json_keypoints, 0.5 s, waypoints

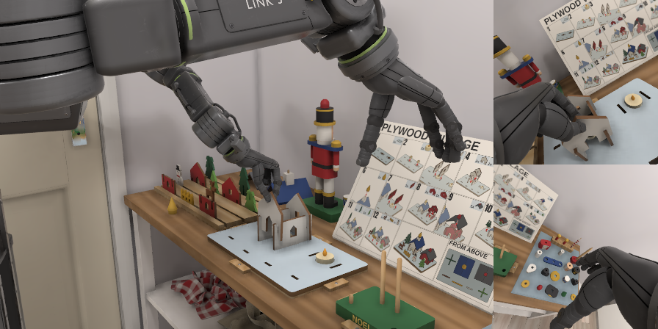R 500 -401 1117, 0 0 -100, 100 0 0, 81, tips 13 -10 103, 18 89 104, 3 90 105, -11 90 102, -24 88 86. L 474 136 890, 13 -23 -97, -94 -35 -5, 0, tips 12 -32 104, 15 -45 104, 5 -44 105, -8 -35 47, -18 -35 43. Base. Camera 203 -954 1280, 19 94 -27, 98 -21 -4
{"right": {"points": [500.4, -401.5, 1236.9, 449.8, -401.4, 1117.0, 550.4, -401.4, 1116.7], "thumb": [12.6, -10.4, 103.3], "index": [17.7, 89.0, 104.3], "middle": [3.3, 89.6, 105.3], "ring": [-10.5, 89.9, 102.2], "little": [-23.7, 87.9, 85.8]}, "left": {"points": [458.4, 163.5, 1005.7, 465.0, 132.8, 889.5, 483.7, 139.9, 890.4], "thumb": [12.0, -32.0, 104.1], "index": [14.6, -44.7, 104.4], "middle": [5.4, -44.2, 104.8], "ring": [-8.2, -35.4, 46.9], "little": [-18.2, -34.7, 43.2]}, "base": [0.0, 0.0, 0.000]}

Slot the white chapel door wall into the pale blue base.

{"right": {"points": [500.5, -401.0, 1237.0, 449.9, -401.0, 1117.2, 550.5, -401.0, 1116.9]}, "left": {"points": [457.4, 166.2, 1001.9, 463.7, 135.5, 885.6, 482.4, 142.6, 886.5], "thumb": [13.0, -61.1, 89.1], "index": [16.6, -29.7, 97.4], "middle": [3.4, -28.4, 95.1], "ring": [-9.2, -36.4, 46.9], "little": [-18.0, -34.7, 43.2]}}
